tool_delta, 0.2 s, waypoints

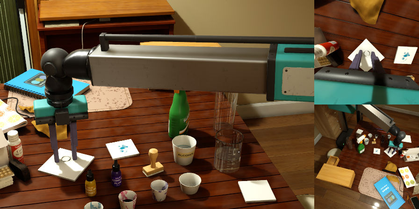R -230 732 1010, 0 100 0, 96 0 26, 35. Camera 750, 1 49 87, 100 -2 0

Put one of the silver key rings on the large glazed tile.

R500500488500500500505
